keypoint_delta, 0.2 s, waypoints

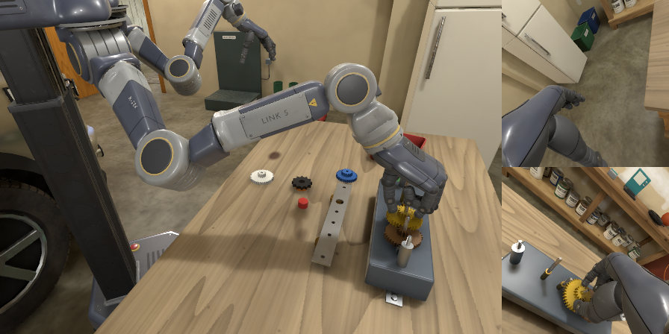R 248 342 388, 2 100 -1, 92 -2 -40, 13, tips 15 27 125, 15 67 126, 6 44 74, -10 40 66, -22 39 60. L 13 243 1108, 0 100 0, -95 0 -32, 96, tips 15 12 123, 21 -106 124, 4 -106 125, -13 -107 122, -28 -104 102. Base. Camera 429, -3 53 85, 100 5 0

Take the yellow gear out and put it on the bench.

R500501501496500500504499497t500501499i500500500m500500500r500500500l500500500 L500500500500500500500500500 B500500500
